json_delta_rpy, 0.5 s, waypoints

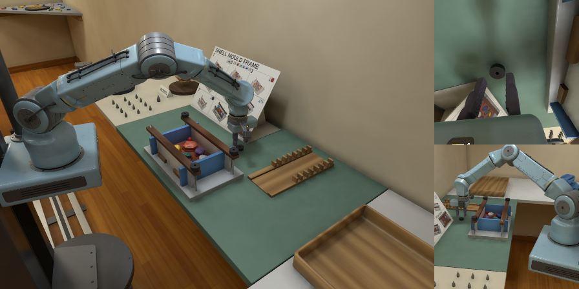R 668 -88 43, -1 0 -100, -98 -18 1, 36. Base. Camera 265 -961 657, 29 78 -55, 94 -35 0

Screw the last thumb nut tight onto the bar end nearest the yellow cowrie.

{"arm": {"position": {"x": 0.3, "y": -0.1, "z": -21.7}, "rotation": {"roll": 0.0, "pitch": -0.1, "yaw": 0.0}}, "base": {"forward": 0.0, "left": 0.1, "turn_left": 0.0}}
